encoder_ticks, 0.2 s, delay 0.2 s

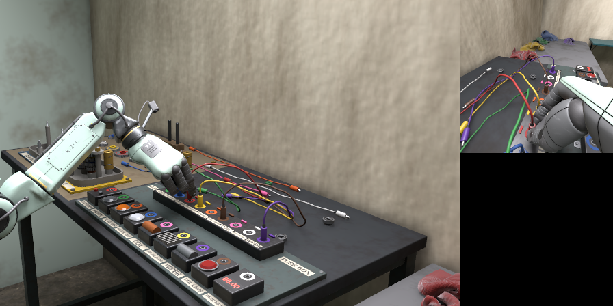R joints 26 0 129 -38 -97 88, 433 -319 70, 46 -25 -85, -49 -87 -1, 0, tips 18 43 149, 22 69 151, 9 53 77, -13 51 69. Torso joints 624. Base. Camera -566 -829 476, 89 36 -27, 38 -93 2
2349,2049,3513,1611,941,3044,0,18,43,149,22,69,151,9,53,77,-13,51,69,624,0,0,2048

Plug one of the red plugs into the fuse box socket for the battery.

2355,2047,3507,1616,948,3045,0,20,59,143,25,52,145,9,54,76,-13,52,67,624,0,0,2048
